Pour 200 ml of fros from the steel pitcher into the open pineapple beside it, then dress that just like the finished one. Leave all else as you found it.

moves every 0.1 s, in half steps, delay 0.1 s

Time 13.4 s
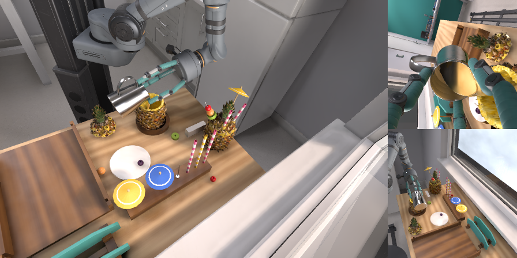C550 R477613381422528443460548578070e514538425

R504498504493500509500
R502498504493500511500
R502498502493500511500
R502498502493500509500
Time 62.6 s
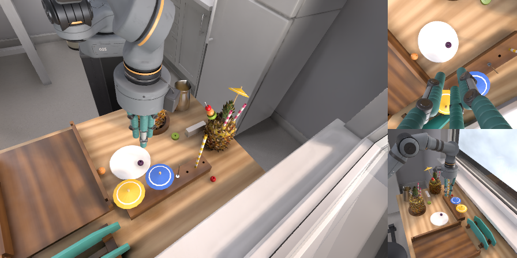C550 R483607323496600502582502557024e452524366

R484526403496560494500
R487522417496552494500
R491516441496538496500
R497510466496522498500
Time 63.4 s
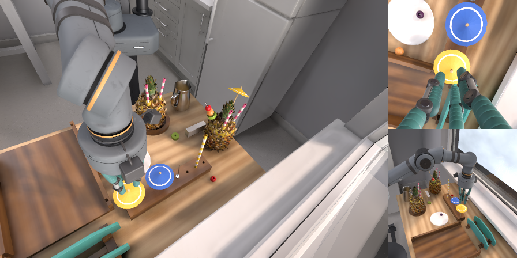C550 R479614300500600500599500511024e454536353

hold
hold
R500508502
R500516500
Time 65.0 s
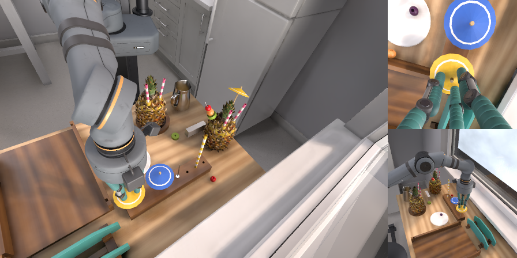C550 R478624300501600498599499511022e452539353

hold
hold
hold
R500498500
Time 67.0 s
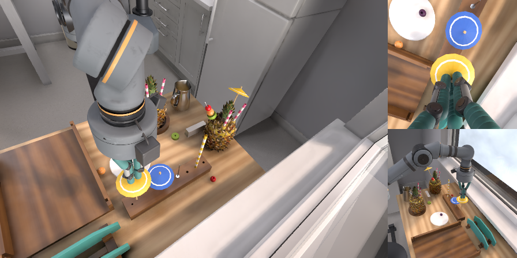C550 R485602302499600494595503530005e459530358

R559408515493450509500
R556408518495450510500
R552420528495452512500
R550436542495452512500
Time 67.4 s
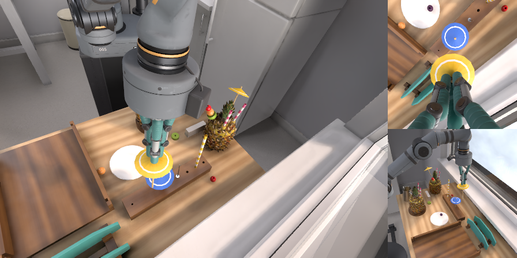C550 R497582306496599488578511562005e473528363

R537456561495454514500
R524474578495454514500
R520488593497454514500
R521496605497454514500
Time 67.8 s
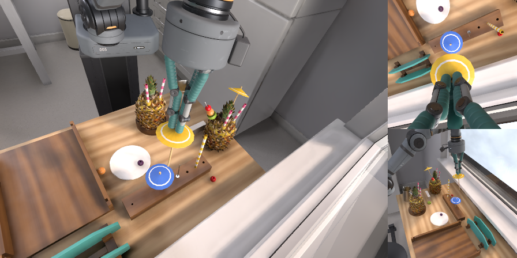C550 R505574320491598481549521584005e473516378

R523500610499452514500
R521500611499452516500e481470568
R521500611499454518500
R521502609499454518500
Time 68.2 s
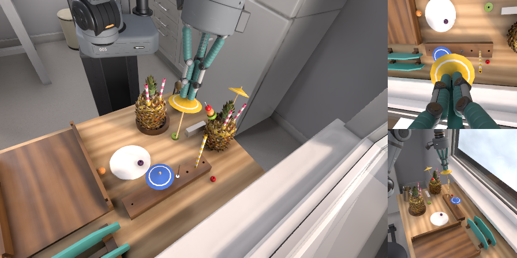C550 R509573341488596476518526595005e469509391

R523502610502454520500
R523500612502454520500
R521500609502454522500
R521500609502454522500
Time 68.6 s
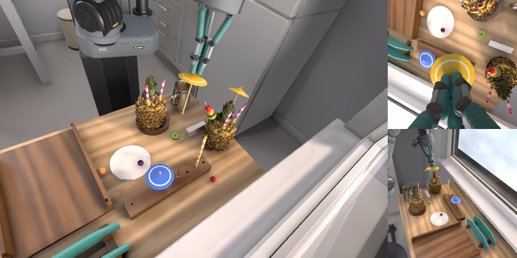C550 R515573368484594469476527593005e470505406

R519504607502454522500
R512508601502456522500
R494520593504456524500
R476532580504456526500
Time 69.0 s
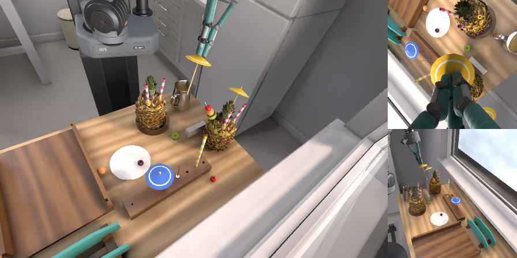C550 R518574388481591464446521581005e473504414

R455548568504458526500
R443560559504458524500
R440560551504462522500
R445550543504468520500
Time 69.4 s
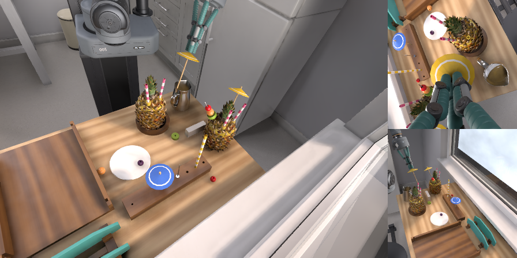C550 R508586405477587457417506556005e471503422

R460536529503478516500
R477524518505486510500
R489512509
R496504502502500502500
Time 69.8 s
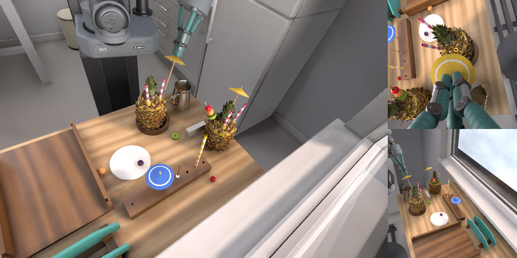C550 R500593411476586455409497542005e470503424

R500500500
hold
hold
R498498498
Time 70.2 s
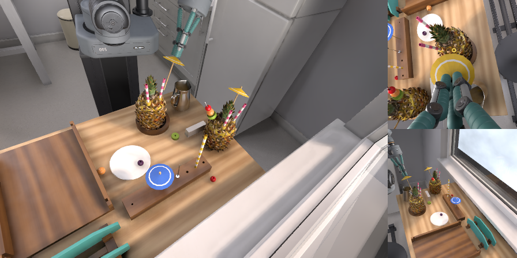C550 R500593411475586455409496542005e470504424

R494498498
R488498497
R484496495
R481494493
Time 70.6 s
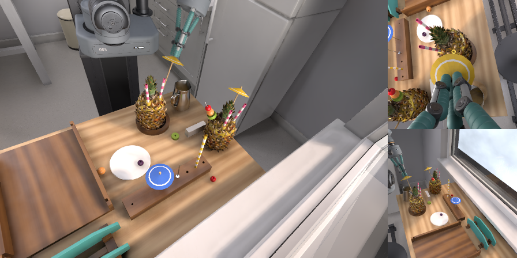C550 R498593410475586455410496542005e468503423

R481496493
R485502493
R492508495
R495514492
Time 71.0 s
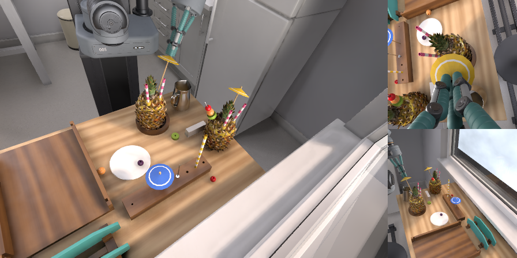C550 R495592409475586455410496542005e465502422

R495518492
R493520491
R493520491
R495518490
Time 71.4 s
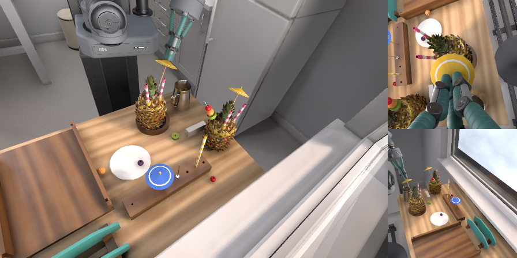C550 R494596407475586455409496542005e465503422

R498512494
R498506496
hold
R500500500
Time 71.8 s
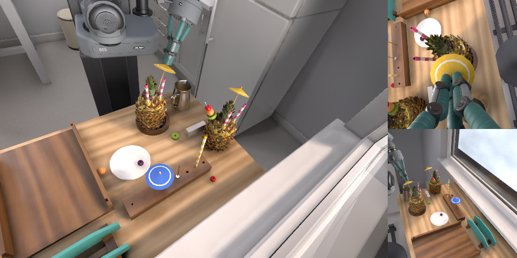C550 R493599406475586455409496542005e466503421

hold
R500500500500500500510
hold
hold
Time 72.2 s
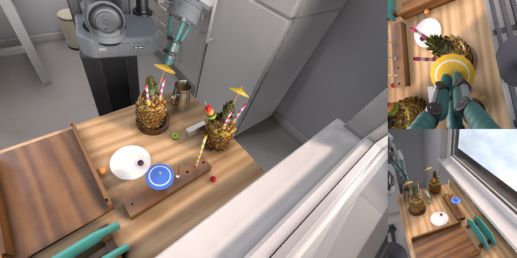C550 R493599406475586455409496542005e466503421

hold
hold
hold
R502494504
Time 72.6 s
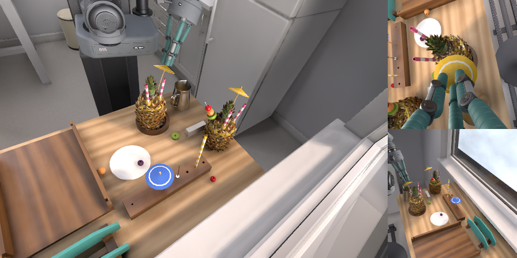C550 R493599406475586455409496542016e466503421

R504486506
R509478509502500500500
R517474507506500498500
R528474496515500493500
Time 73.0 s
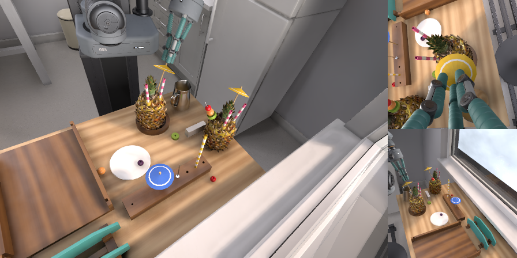C550 R494595407476587456409496542016e465502421

R539478483525500486500
R549488464535500481500
R556496451542500476500
R556500449540500477500
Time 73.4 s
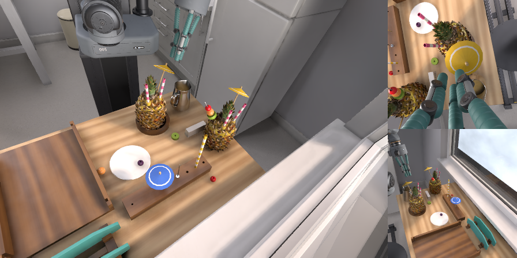C550 R504591402485596476409497542016e459501413

R546500454534500479500
R533500467525500484500
R522500480515500489500
R511502491505500494500
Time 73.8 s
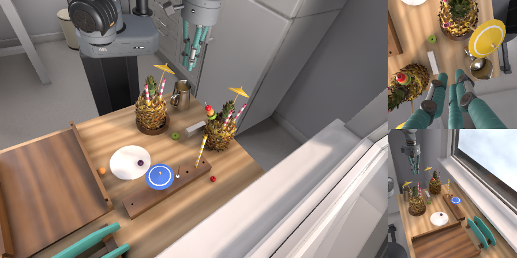C550 R512591393498600499409499541016e458503406

hold
R500500502
hold
hold
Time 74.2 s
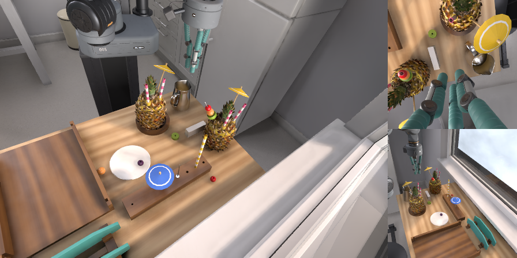C550 R513591393500600500409500541016e458503406

hold
B500502497
B498507487
B496514472
